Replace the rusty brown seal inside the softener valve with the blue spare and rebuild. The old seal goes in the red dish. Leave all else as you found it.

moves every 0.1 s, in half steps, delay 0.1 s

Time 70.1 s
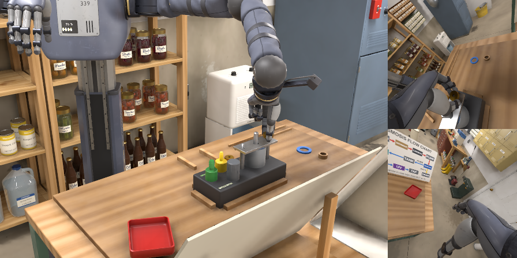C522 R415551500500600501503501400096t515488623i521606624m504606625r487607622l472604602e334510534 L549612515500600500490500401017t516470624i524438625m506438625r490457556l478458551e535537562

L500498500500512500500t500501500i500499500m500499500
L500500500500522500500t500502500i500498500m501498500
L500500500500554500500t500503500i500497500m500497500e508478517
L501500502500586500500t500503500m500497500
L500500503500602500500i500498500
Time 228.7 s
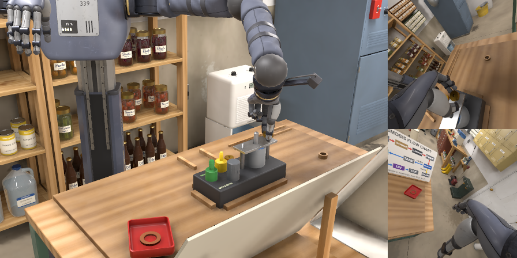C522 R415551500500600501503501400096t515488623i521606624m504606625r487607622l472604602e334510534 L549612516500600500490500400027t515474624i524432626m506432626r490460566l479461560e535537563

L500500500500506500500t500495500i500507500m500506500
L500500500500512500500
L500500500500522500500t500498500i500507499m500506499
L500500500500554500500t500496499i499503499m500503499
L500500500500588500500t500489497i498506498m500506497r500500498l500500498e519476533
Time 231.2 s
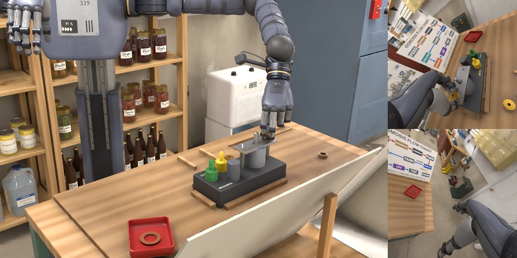C522 R415551500500600501503501400096t515488623i521606624m504606625r487607622l472604602e334510534 L549612516500600500518500598017t515470624i525439625m505438625r490457556l478458551e551543615

hold
Lt501486496i498508498m500507498
L503498500500498500500t500495499i499503499m500502499
L501500502500494500500t500501500i500499500m500499500
L501500502500488500500t500502500i500498500m500498500
L501500502502480499500t500503500i500497500m500497500
L500500500502462499500t500504500i500497500m500497500
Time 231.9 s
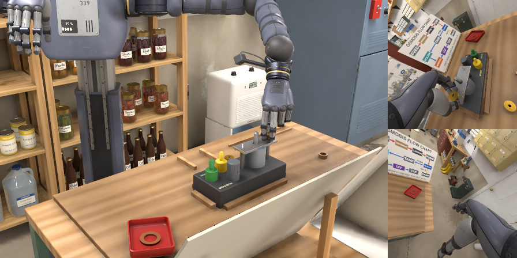C522 R415551500500600501503501400096t515488623i521606624m504606625r487607622l472604602e334510534 L549612516500600500512500599022t515472625i525436626m505435626r490457556l478458551e551543616

L500500500501444502500t500502500
L498500501500434500500
L498500501500428500500i500498500r500500503l501502502
L499498498499422498500r500501504l500501503
L500498497500416500500i499499500l500501502
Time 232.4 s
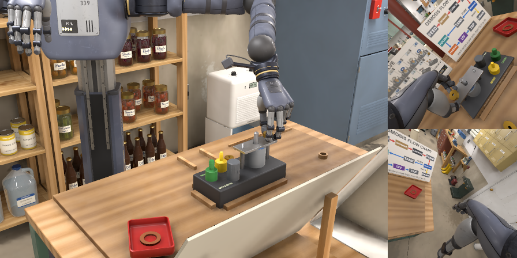C522 R415551500500600501503501400096t515488623i521606624m504606625r487607622l472604602e334510534 L549612516500600501459499591027t515475624i525433626m506433626r490458558l478459552e551543614

L499500496500406500500r500500503l500501505
L500500497500396500500m501499500r500499503
Re500502500 L499500498500392500500r500499503l500500503e489484401
L499500498502394499500r500500502l500500502
L500496497502394499500r500500502
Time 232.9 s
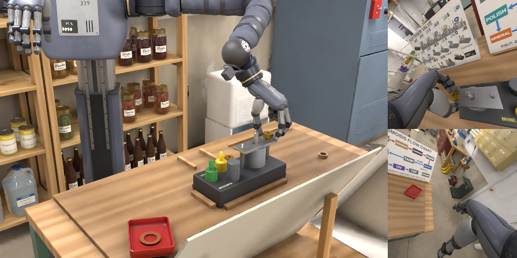C522 R415551500499600500503500400096t515488623i521606624m504606625r487607622l472604602e334510534 L549612516499600499403500524028t515475624i524432626m506432626r490457563l478460557e549540593

L498502501503392500500r500501501
L498500501503392500500r500501501l501500501e467496414
L500500500501394502500r500501501
L499500498500394500500l501501501
L498500501500404500500r500501501
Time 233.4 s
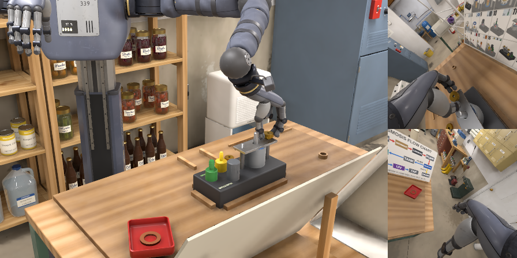C522 R415551500500600501503501400096t515488623i521606624m504606625r487607622l472604602e334510534 L549612516500600500426500433028t515475624i524432626m506432626r490459565l479460559e541540572

L497500500500434500500r500501501
L500500500501464502500
L501500502501476502500
L501498502500478500500
L500498500500478500500e494494489
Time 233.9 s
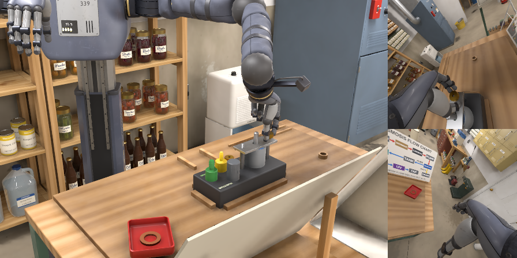C522 R415551500500600501503501400096t515488623i521606624m504606625r487607622l472604602e334510534 L549612516500600500466500406028t515475624i524432626m506432626r490460566l479461560e538543567

L499500498500478500500
L499500498500478500500
L497502500500480500500e494492489
Re500502500 L500500500500480500500e488466482
L503498500499486498500e489464486
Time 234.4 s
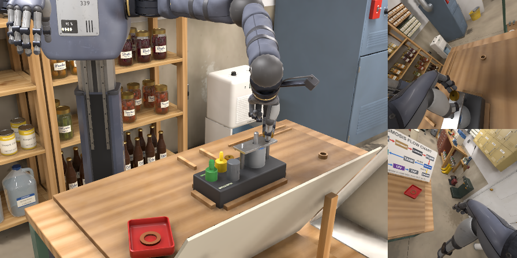C522 R415551500500600501503501400096t515488623i521606624m504606625r487607622l472604602e334510534 L548612515500600500485500401028t515475624i524432626m506432626r490460566l479461560e536539563

hold
L500498503500498500500
hold
Lt500496500i500505500m500505500
L500500500500502500500t500494500i500507500m500506500
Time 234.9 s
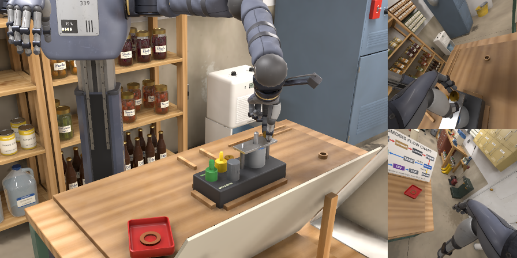C522 R415551500500600501503501400096t515488623i521606624m504606625r487607622l472604602e334510534 L549612516500600500491500400028t515475624i524432626m506432626r490460566l479461560e535537563

L499500498500506500500i500507500m500506500
L497500500500512500500t500500499i500507499m500502499
L498500501500520500500t500494498i499505498m500504498
L500500500500550500500t501487496i498507497m499507496r500500497l500500498
L500500500500584500500t501482495i498508497m499508497l501500497e517478527
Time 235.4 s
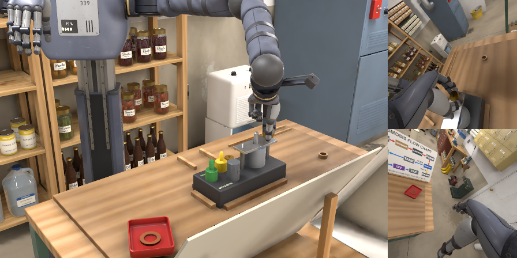C522 R415551500500600501504501400096t515488623i521606624m504606625r487607622l472604602e334510534 L549612516500600500478500403019t515472624i524438626m507437625r490460566l479461560e536536565

L499500498500602500500t501486496i499506498m500506498r500500497
L498500501500606500500t501485496i499508498m500507498r500500497l501499497
L498500501500606500500t501483495i499509497m500508497r500500497e537504568
L498500501500606500500t500482495i498510497r500500497l500500498e541524583
L498500501500606500500r500500497l500500498
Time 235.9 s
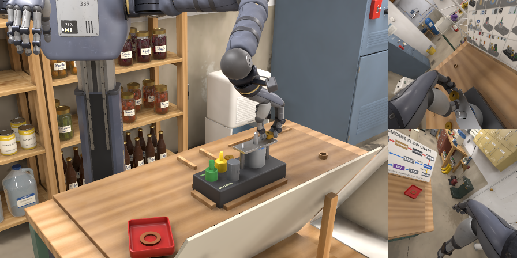C522 R415550500500600501504501400096t515488623i521606624m504606625r487607622l472604602e334510534 L549612515500600500408500461018t516470624i524438626m506437625r490460561l479460555e545535580

L500500503500604500500l500500498
L500500503500604500500r500499498l500499498
L501500502498606501500
L501500502498606501500
L500500503500604500500i499511496m500509496r499499499l500499499
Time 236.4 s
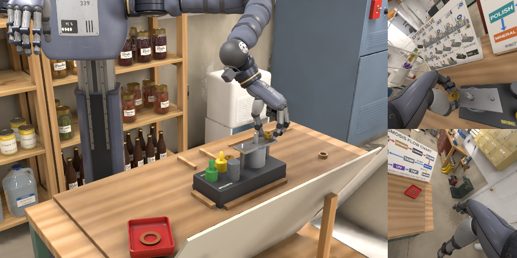C522 R415551500500600501503501400096t515488623i521606624m504606625r487607622l472604602e334510534 L549612516500600500416500555018t516470624i524438626m506437625r491459558l479460552e551541606

L501500502500594500500
L501500502500584503500
L500500503500576503500r500499499l500499499
L501500502498570501500
L501500502498566501500
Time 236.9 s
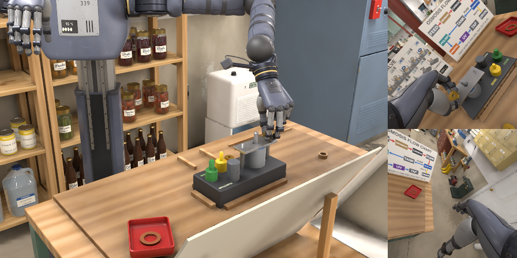C522 R415551500500600501503501400096t515488623i521606624m504606625r487607622l472604602e334510534 L548612516500600501482499598017t515470624i525438625m506437625r490458556l478458551e551544617

L501500502500562503500
L503500500500542500500
hold
L501498502500504500500
hold
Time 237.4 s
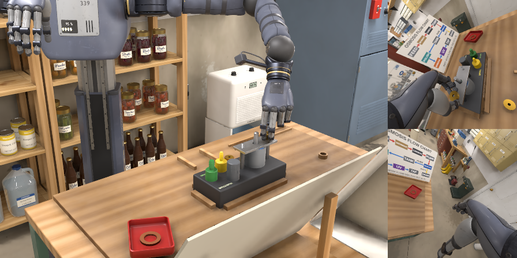C522 R415551500500600501503501400096t515488623i521606624m504606625r487607622l472604602e334510534 L549612516500600500518500598017t515470624i525439625m506437625r490458556l478458551e551543615

hold
L501500502500496500500t500486496i498508498m500507498r500499500
L501500502500492500500t500494499i499503499m500503499
L501500502500488500500t500501500i500499500m500499500r500501500
L500500500500480500500t500502500i500498500m500498500r500501500
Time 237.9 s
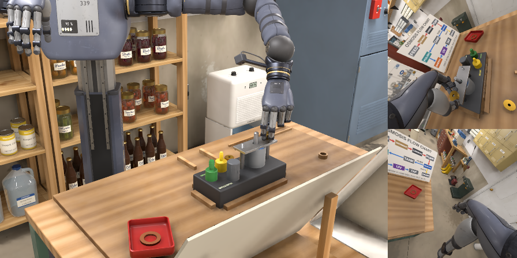C522 R415551500500600501503501400096t515488623i521606624m504606625r487607622l472604602e334510534 L549612516500600500515500599019t515471624i525438626m507436626r490457556l478458551e551543616

L500500500500462500500t500503500i500497500m500497500
L501500502500444500500t500503500i500497500m500497500
L498500501500436500500
L497500500500428500500
L499498498500422500500
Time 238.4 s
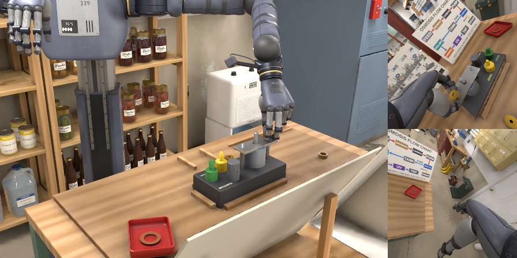C522 R415551500500600501504501400096t515488623i521606624m504606625r487607622l472604602e334510534 L549612516500600500472500596027t514474624i525433626m507432626r490458556l478458551e551543616

L500498497500416500500i500499500r500501502l500502502
L500500497500406500500i499499500l501502502
L499500498500396500500l501502503
Re500502500 L499500498502394499500r500500504l501501505e489486401
L499500498502394499500r500501504
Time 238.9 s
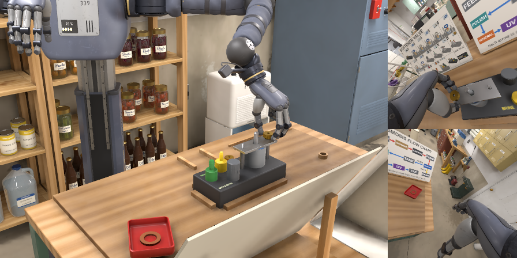C522 R415551500499600500503501400096t515488623i521606624m504606625r487607622l472604602e334510534 L549612516499600500409499542027t514475624i524432626m507432626r490459558l479460553e550541598

L500496497502392499500t501499500l500501503
L497500500503392500500r500500502l500500502e470492406
L497500500501394502500r500500502l500500502
L500500500500394500500
L500502500501392502500r500500502
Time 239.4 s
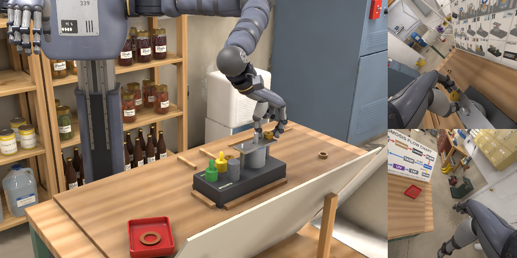C522 R415551500500600501503501400096t515488623i521606624m504606625r487607622l472604602e334510534 L549612516500600499414500448027t515474624i524432626m507432626r490460563l479461558e543540575

L500500500501404502500r500500502l500500501e472510446
L499500498502436499500
L498500501500466500500
L500500503500478500500
L501498502500480500500
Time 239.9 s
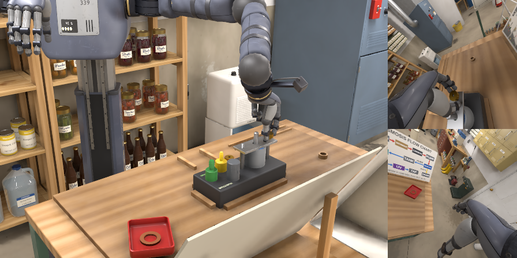C522 R415551500500600501503501400096t515488623i521606624m504606625r487607622l472604602e334510534 L549612516500600500461500408027t515474624i524432626m507432626r490460565l478461560e538542567

L499498498500480500500
L500500500500480500500
L500500500500480500500
L500500500500480500500
L494502499501480502500e490478485
